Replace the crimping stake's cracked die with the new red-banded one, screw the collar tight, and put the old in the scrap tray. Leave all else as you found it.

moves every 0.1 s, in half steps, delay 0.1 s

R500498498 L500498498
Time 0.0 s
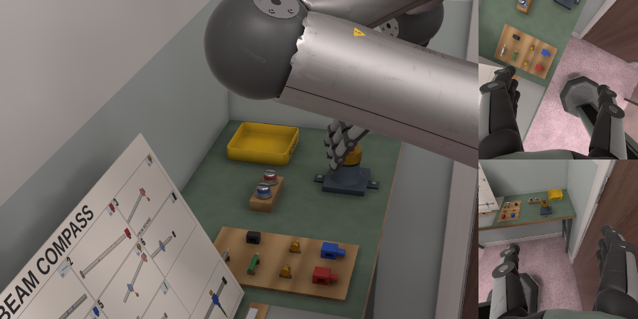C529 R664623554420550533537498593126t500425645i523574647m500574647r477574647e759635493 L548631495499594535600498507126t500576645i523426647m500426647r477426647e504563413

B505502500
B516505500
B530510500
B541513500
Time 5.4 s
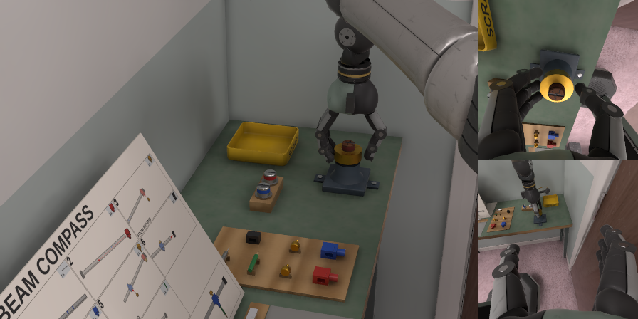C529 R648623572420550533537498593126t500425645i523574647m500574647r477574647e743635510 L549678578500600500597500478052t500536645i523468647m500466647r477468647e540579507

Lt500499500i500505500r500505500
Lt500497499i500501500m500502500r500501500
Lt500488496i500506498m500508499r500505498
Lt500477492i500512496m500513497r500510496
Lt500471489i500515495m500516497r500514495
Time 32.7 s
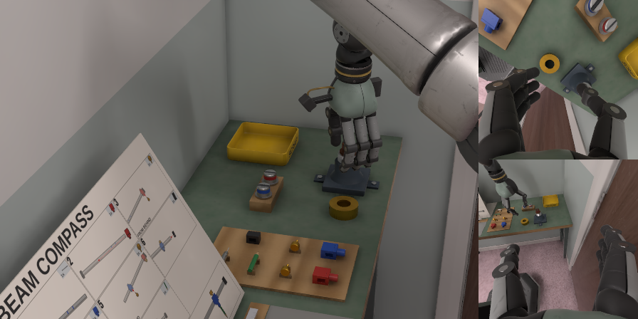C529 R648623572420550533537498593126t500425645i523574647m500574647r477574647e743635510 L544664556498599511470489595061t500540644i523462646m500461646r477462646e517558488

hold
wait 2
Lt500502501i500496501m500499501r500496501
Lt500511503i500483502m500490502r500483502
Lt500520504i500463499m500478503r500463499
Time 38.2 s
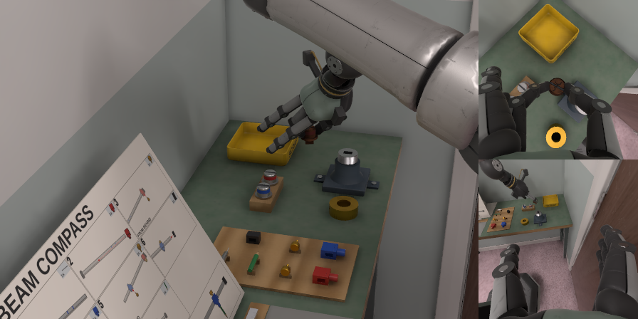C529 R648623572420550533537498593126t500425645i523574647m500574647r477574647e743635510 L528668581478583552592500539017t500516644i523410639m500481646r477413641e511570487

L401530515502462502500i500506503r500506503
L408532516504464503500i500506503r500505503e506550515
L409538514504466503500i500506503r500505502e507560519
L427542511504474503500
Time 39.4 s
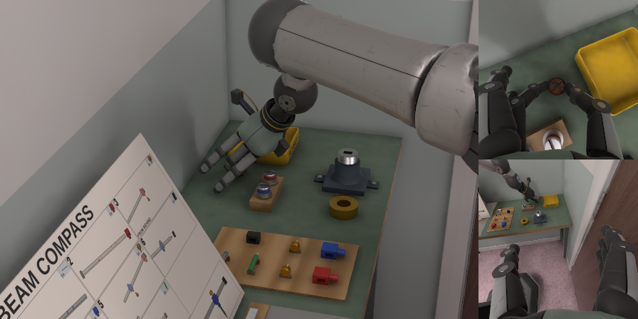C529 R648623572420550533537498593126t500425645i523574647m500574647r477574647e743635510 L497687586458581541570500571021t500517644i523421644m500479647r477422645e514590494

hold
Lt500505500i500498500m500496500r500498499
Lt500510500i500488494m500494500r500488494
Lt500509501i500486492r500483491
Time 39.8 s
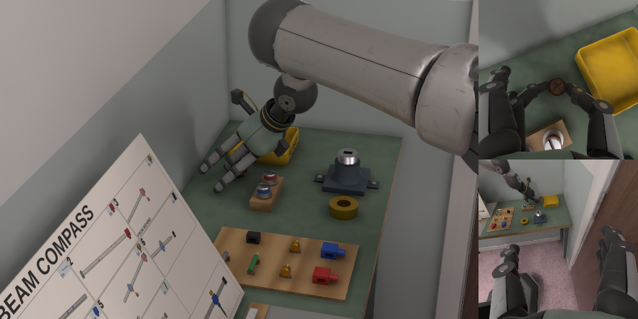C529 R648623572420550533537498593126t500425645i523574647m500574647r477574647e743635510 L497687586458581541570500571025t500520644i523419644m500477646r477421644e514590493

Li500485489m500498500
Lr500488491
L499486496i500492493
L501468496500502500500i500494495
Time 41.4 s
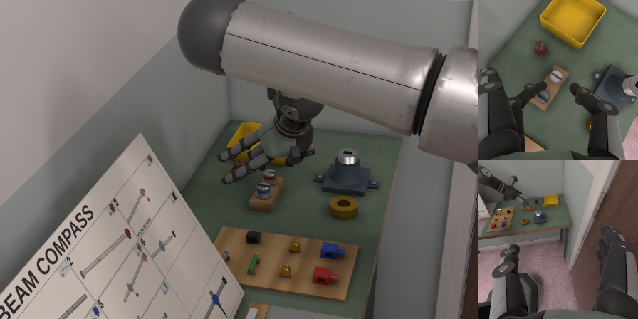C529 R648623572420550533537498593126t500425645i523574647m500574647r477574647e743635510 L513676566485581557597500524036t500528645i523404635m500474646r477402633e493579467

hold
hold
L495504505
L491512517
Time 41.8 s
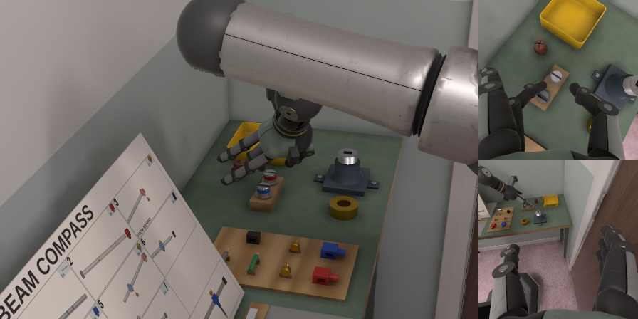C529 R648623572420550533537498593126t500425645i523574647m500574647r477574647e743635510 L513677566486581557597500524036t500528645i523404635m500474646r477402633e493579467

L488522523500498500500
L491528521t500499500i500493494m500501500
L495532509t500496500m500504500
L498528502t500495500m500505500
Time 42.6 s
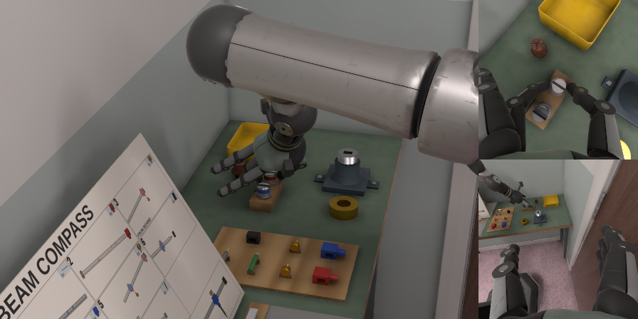C529 R648623572420550533537498593126t500425645i523574647m500574647r477574647e743635510 L511686571486581557597500525025t500522645i523399631m500480646r477402633e495585472

Lt500496500m500505500
Lt500498500m500504499
Lt500489495i500501501m500519492r500498498
Lt500479491i500504503m500531484r500501501
L498496498t500475488i500507505m500536479r500504503
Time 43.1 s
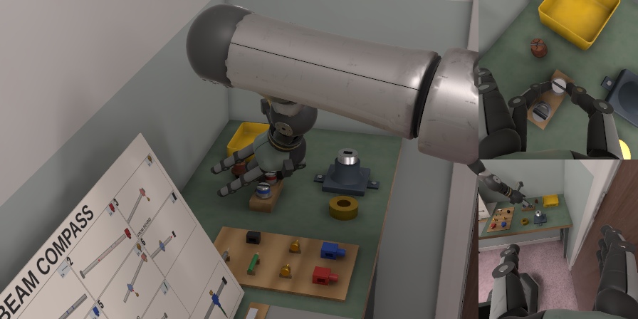C529 R648623572420550533537498593126t500425645i523574647m500574647r477574647e743635510 L511686571486581557597500525019t500520645i523400631m500483646r477402633e495585472

L500482498i500507505r500505504
L502464498t500476488i500506505m500536479r500506504
L525450508t500476489i500507504r500506504
L556446521i500507504
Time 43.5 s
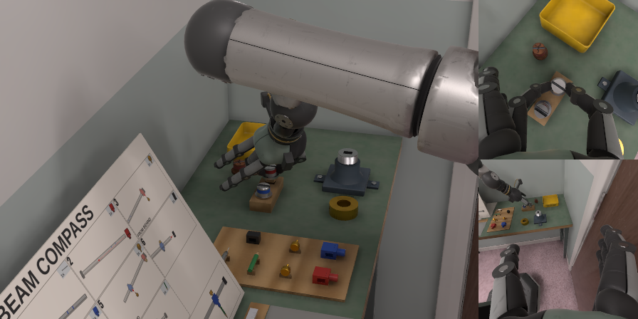C529 R648623572420550533537498593126t500425645i523574647m500574647r477574647e743635510 L511681571486581557597500525017t500518644i523407637m500483646r477408638e495583471

L582452531i500506504m500537479r500505503
L595462537i500507504r500505503e551478564
L599468540500502502500
L594470537r500504502
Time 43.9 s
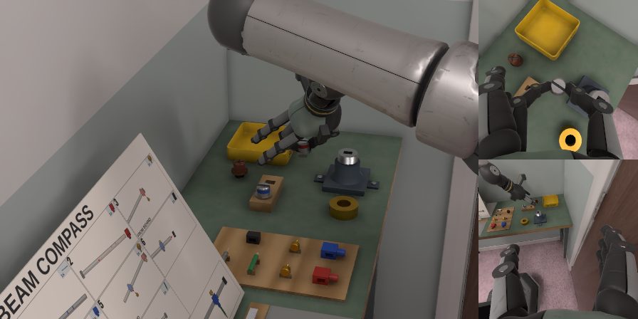C529 R648623572420550533537498593126t500425645i523574647m500574647r477574647e743635510 L529672579486581557597500524017t500518644i523415642m500483646r477414641e502578480

L577478528t500477489i500504502
L554484518
L527490508i500503501r500503501
hold
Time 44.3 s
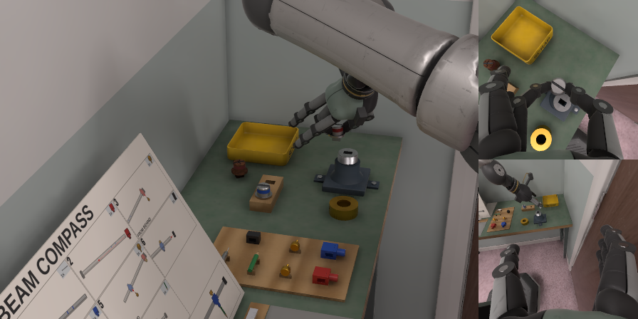C529 R648623572420550533537498593126t500425645i523574647m500574647r477574647e743635510 L544668585486581557597500524017t500518644i523420644m500483646r477417643e512576490

Li500502501r500503501
Lr500503501
hold
L503502490506500503500
L507504479511500506500
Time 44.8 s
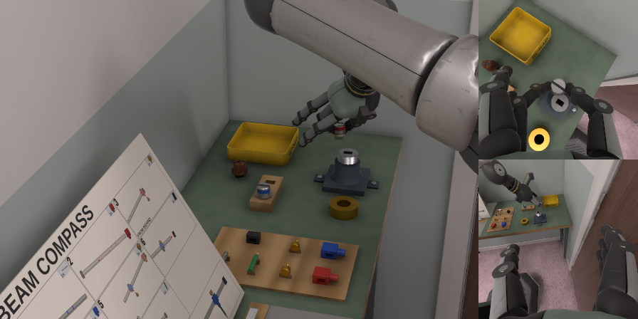C529 R648623572420550533537498593126t500425645i523574647m500574647r477574647e743635510 L545667585486581557597500524017t500518644i523422645m500483646r477422645e513576491

L511506467517498511500
L514508462520498513500
L515512466519498511500
L510514475513498506500
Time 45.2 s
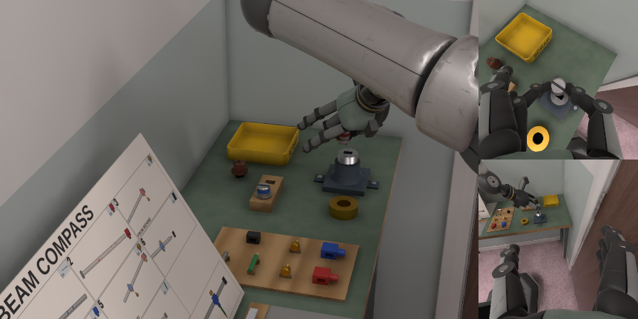C529 R648623572420550533537498593126t500425645i523574647m500574647r477574647e743635510 L547669580480573565597505525017t500518644i523422645m500483646r477422645e512577490

L506512485508500503500
L501512492
L501508496
L501504494
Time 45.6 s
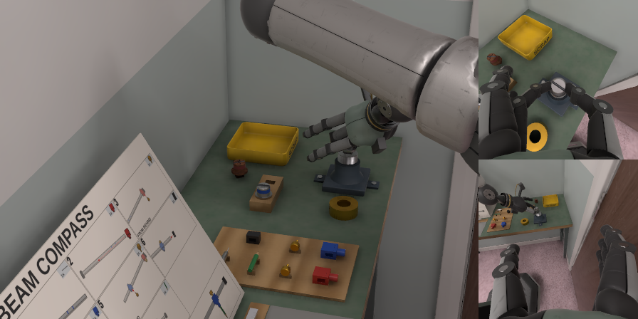C529 R648623572420550533537498593126t500425645i523574647m500574647r477574647e743635510 L549672576477568570596506526017t500518644i523422645m500483646r477422645e512579491

L499500496496500499500
L498500498490500497500
L498500500485500494500
L496498501483500493500
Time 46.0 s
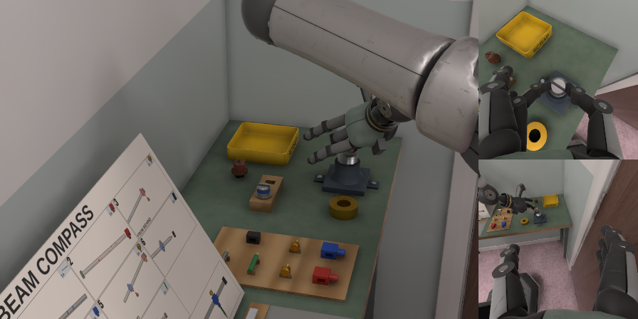C529 R648623572420550533537498593126t500425645i523574647m500574647r477574647e743635510 L549673576478570568597506525017t500518644i523422645m500483646r477422645e512579491

L496498501483500493500
L498498502483500493500
L498504502488500496500
L498508500494500499500
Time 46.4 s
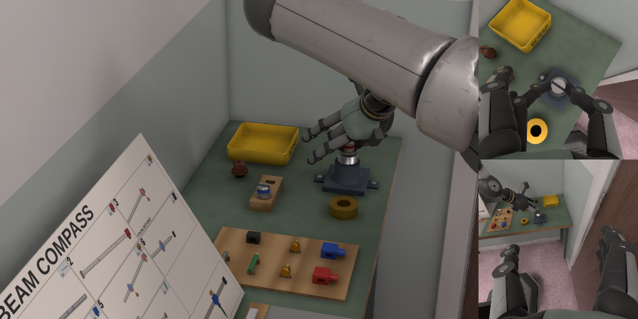C529 R648623572420550533537498593126t500425645i523574647m500574647r477574647e743635510 L548673577482579558597504525017t500518644i523422645m500483646r477422645e513578491

L498508498
L498502498
hold
hold
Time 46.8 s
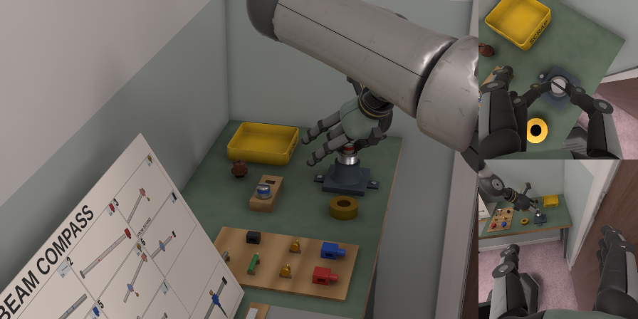C529 R648623572420550533537498593126t500425645i523574647m500574647r477574647e743635510 L548674577482581556597504525017t500518644i523422645m500483646r477422645e514579492

Lt500485494m500535481
Lt500493500i500501500m500520493r500501501
Lt500520507i500502500m500488505r500502501
Lt500545505i500503501m500463505r500503502
Lt500550501m500446501r500503501
Lt500540496m500462499
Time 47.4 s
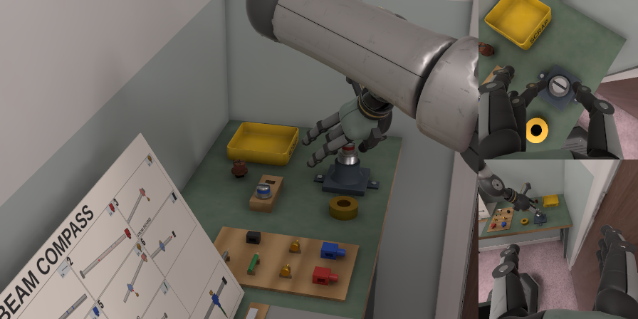C529 R648623572420550533537498593126t500425645i523574647m500574647r477574647e743635510 L548675577482581556597504525060t500542651i523425646m500464652r477424646e513579492

Lt500525494m500478496
Lt500511496m500486496
Lt500507497
L498492498500498498500t500501498i500503500m500498498r500503500
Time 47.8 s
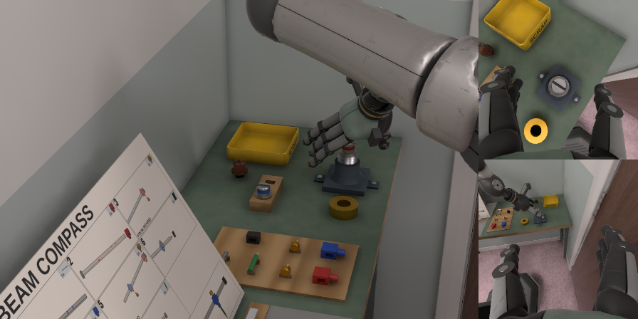C529 R648623572420550533537498593126t500425645i523574647m500574647r477574647e743635510 L548675577482581556597504525124t500572646i523426646m500430648r477426646e514579492

L498474498500496498500t500497499i500507500m500506499r500507500
L497462491500486490500t500493499i500509500m500510499r500510500
L497466481496462473500t500490500i500510500m500510500r500510500
L494480473494440459500t500490500i500510500m500510500r500510500e491502493
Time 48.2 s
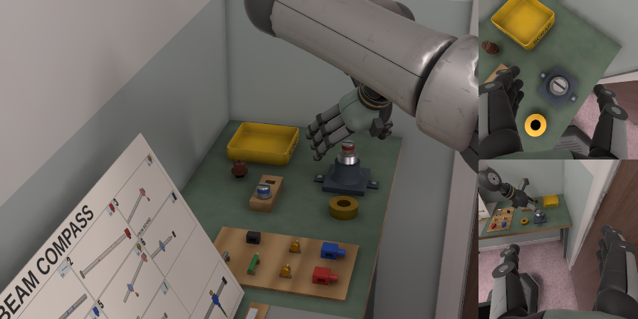C529 R648623572420550533537498593126t500425645i523574647m500574647r477574647e743635510 L548669576482582554594498533115t500568645i523434647m500436647r477434647e513577491

L493492469491428454500t500492500i500511500m500511500r500511500e489512492
L493500467489422452500t500494500i500511500m500511500r500511500e491516495
L493504469489420456500t500494499i500511500m500511500r500512500
L493502469488418462500t500493499i500511500m500511500r500512500
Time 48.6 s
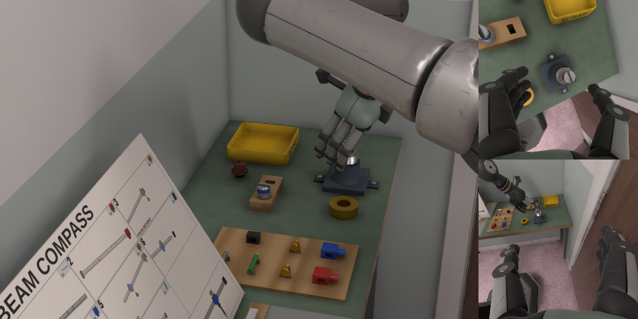C529 R648623572420550533537498593126t500425645i523574647m500574647r477574647e743635510 L547668570487591540559475577093t500559646i523447647m500449647r477447647e510578489

L493502467487414464500t500492499i500511500m500504500r500510500
L493504467487414468500t500492500i500505500m500505500r500505500e503510505
L493504467484414471500t500491500i500504500m500504500r500503500e511482508
L493502467484414475500i500500499m500500499r500501500e519462511
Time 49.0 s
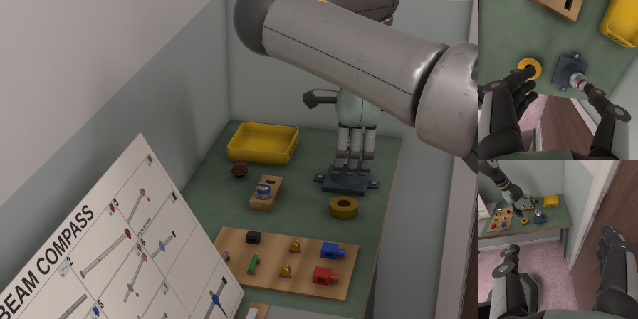C529 R648623572420550533537498593126t500425645i523574647m500574647r477574647e743636510 L545670563492597524494476597078t500551645i523457647m500456647r477457647e509582489

L491502468483412479500t500496500i500505500m500503500r500505500e517464509
L491510466482412483500t500501500i500501500m500501500r500501500e517480511
L491526468482416487500t500499500i500501500e514500512
L492540472483428489500e512518514
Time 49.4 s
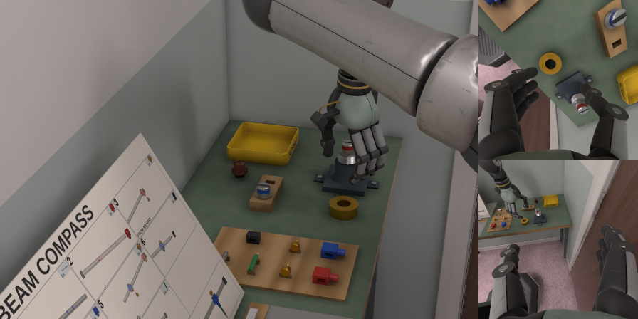C529 R648623572420550533537498593126t500425645i523574647m500574647r477574647e743635510 L544672556497600507434493575071t500547645i523459647m500459647r477460647e512575490

L495544483489456494500t500489500i500505500m500505500r500505500
L497536491496482497500t500499500i500499500m500501500r500499500
L501518496t500498500i500499500r500499500
L500504498500500500500m500498500
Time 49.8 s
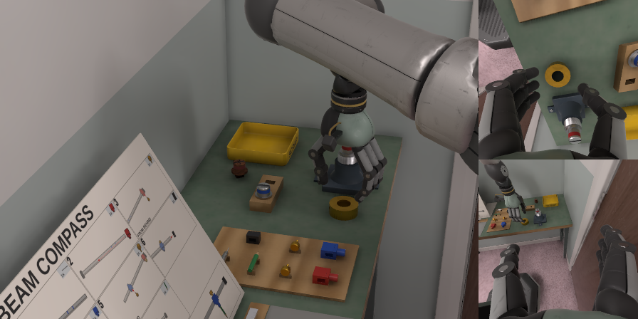C529 R648623572420550533537498593126t500425645i523574647m500574647r477574647e743635510 L543680553500600500415500553064t500542645i523461647m500461647r477461647e513579492

hold
hold
L498510498t500498500i500502500m500501500r500502500
L498522498t500496500m500502500
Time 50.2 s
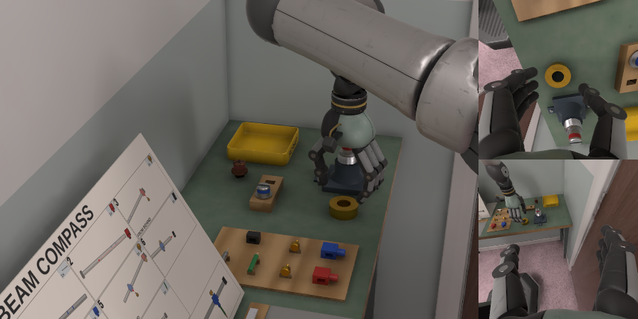C529 R648623572420550533537498593126t500425645i523574647m500574647r477574647e743635510 L544681553500600500415500553066t500543645i523459646m500459647r477459647e513580492

L499534496t500499500i500501500m500501500r500501500
L498538498t500497500i500502500m500502500r500502500
L498536498t500488498i500507499m500507499r500507499
L498524498t500497500i500503500m500503500r500503500
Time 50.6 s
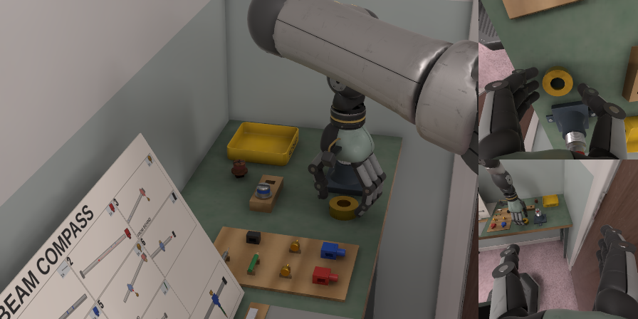C529 R648623572420550533537498593126t500425645i523574647m500574647r477574647e743635510 L543688553500600499416500554062t500541645i523461646m500461647r477461647e514584493

L499512496t500496500i500505500m500505500r500505500
Lt500496500i500506500m500506500r500506500
Lt500492500i500509500m500510500r500510500
L498498498t500489500i500511500m500499500r500511500
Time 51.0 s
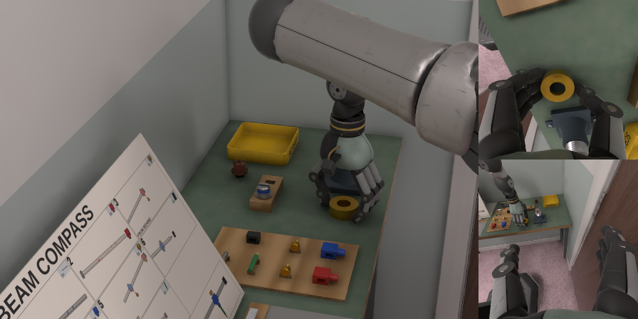C529 R648623572420550533537498593126t500425645i523574647m500574647r477574647e743635510 L543691553500600499416500554050t500534645i523468646m500467646r477468646e514586493

Lt500497500i500501500m500501500r500501500
Lt500488497i500503499m500508498r500502499
Lt500480493i500507498m500517497r500506498
Lt500476491i500511497m500519496r500510497
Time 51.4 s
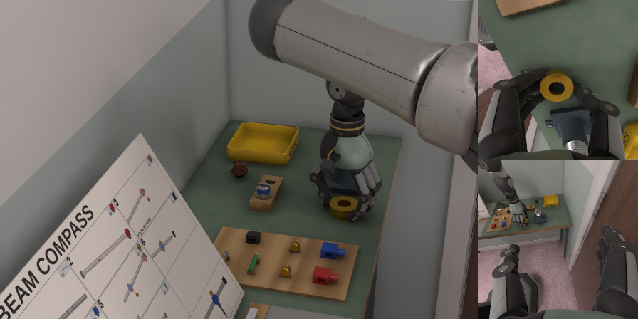C529 R648623572420550533537498593126t500425645i523574647m500574647r477574647e743635510 L543691553500600500416500553047t500530645i523473646m500466647r477474646e514586493

Li500511497
Lt500475491i500514497m500523495r500510498
L500496498
L500482498i500513497r500509498
L498462498
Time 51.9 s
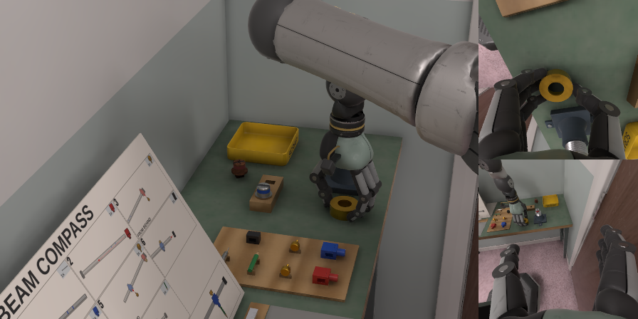C529 R648623572420550533537498593126t500425645i523574647m500574647r477574647e743635510 L543691553500600499416500553045t500529644i523474646m500466647r477477646e514586493

L498438498500496500500
L498418500500488500500
L499408506500472500500e507440495
L498410512500452500500e518428499
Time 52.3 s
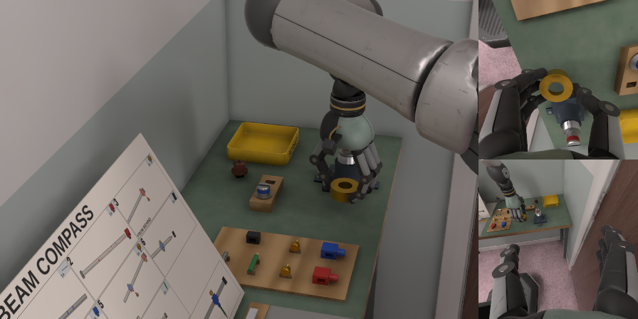C529 R648623572420550533537498593126t500425645i523574647m500574647r477574647e743636510 L543679553500600500413500550045t500529644i523474646m500466647r477477646e513580492

L499436518500426500500e525450508
L497468522500408502500e524480514
L494488525500398502500e524498518
L496496526502400500500e523504520
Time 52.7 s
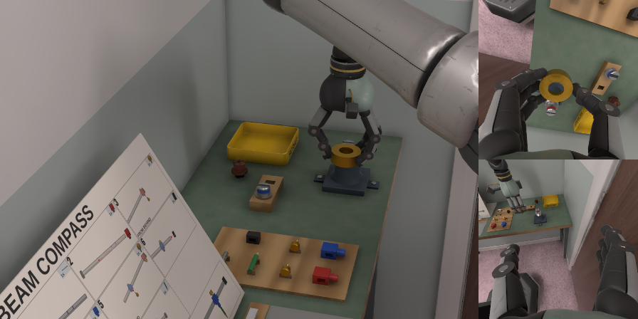C529 R648623572420550533537498593126t500425645i523574647m500574647r477574647e743635510 L543665557500600500400500501045t500529644i523474646m500466647r477477646e517569492

L498498526502398500500e522506517
L498498524502398500500e525506520
L498498524502396500500e525508520
L496498526502398500500e525510520
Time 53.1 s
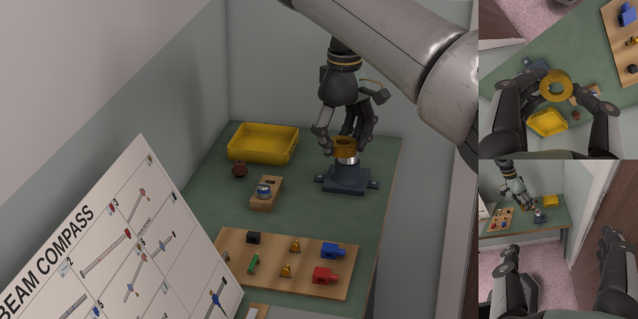C529 R648623572420550533537498593126t500425645i523574647m500574647r477574647e743635510 L542665563500600500427500432045t500529644i523474646m500466647r477477646e521570496

L496498526502398500500e527510520
L496498524502398500500e527512520
L498498524502402500500e529514521
L499498522502410500500e527518520
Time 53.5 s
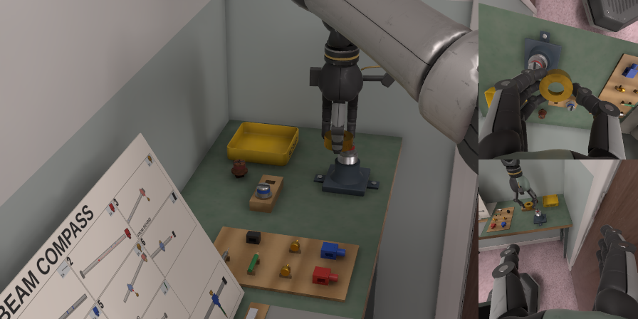C529 R648623572420550533537498593126t500425645i523574647m500574647r477574647e743635510 L542666569500600500494500400045t500529644i523474646m500466647r477477646e526572500

L498498516502432500500e520518515
L497496510502452500500
L500498502500476500500
L500496498
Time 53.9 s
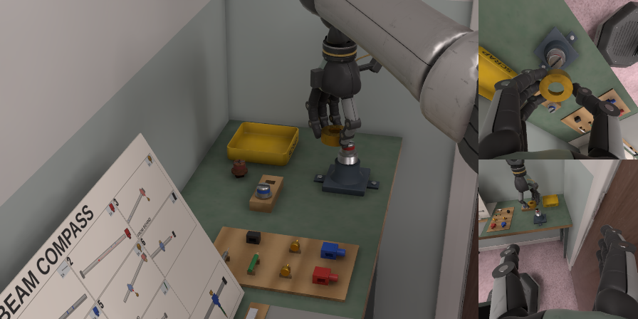C529 R648623572420550533537498593126t500425645i523574647m500574647r477574647e743636510 L541666573500600500546500411045t500529644i523474646m500466647r477477646e530575502

hold
hold
L513500506502484500500
L528504514502470500500
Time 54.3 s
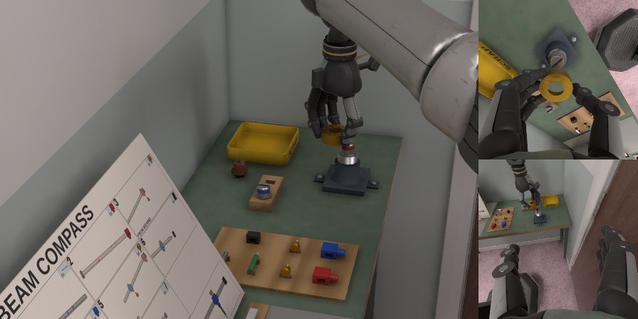C529 R648623572420550533537498593126t500425645i523574647m500574647r477574647e743635510 L542666574500600500550500413045t500529644i523474646m500466647r477477646e530575503

L534520515500466500500
L530534513500472500500
L516536504500484500500
L504528499
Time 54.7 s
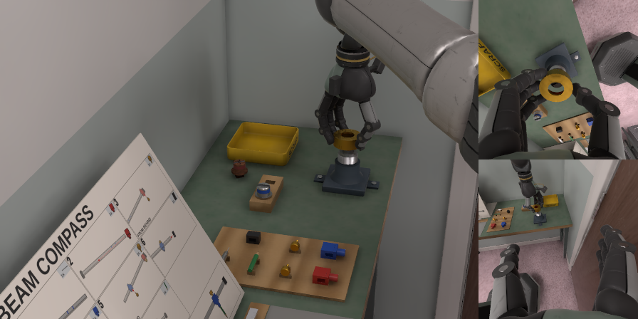C529 R648623572420550533537498593126t500425645i523574647m500574647r477574647e743635510 L548671578500600500568500426045t500529644i523474646m500466647r477477646e537580506

L499522496
L499520496502502500500
L498512498502516500500
L498502498500532500500
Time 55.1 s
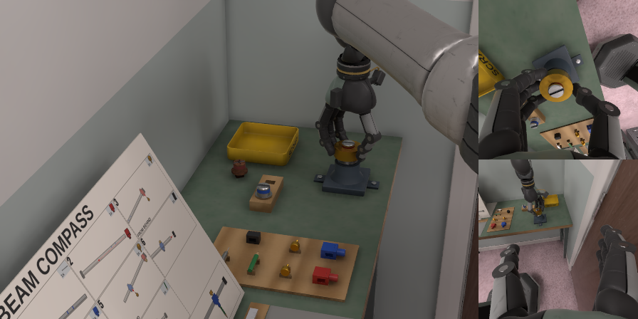C529 R648623572420550533537498593126t500425645i523574647m500574647r477574647e743635510 L548677578500600500567500426045t500529644i523474646m500466647r477477646e537584507

L497498495500552500500
L497498495498570500500e506480501
L495498495498594500500
L495498495498608500500
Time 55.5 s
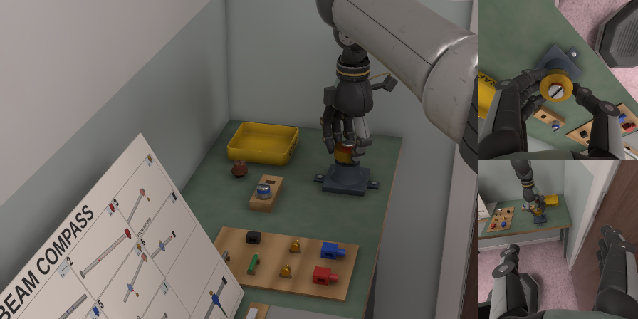C529 R648623572420550533537498593126t500425645i523574647m500574647r477574647e743635510 L548677578500600501529501404045t500529644i523474646m500466647r477477646e537582507

L493500495498616500500
L492500497498622500500t500481494i500509497m500517496r500506498e523476506
L492500497496620499500t500494498i500503499m500506499r500502499e527476506
L492500497498620502500t500501500i500501500m500501500r500501500e529476507
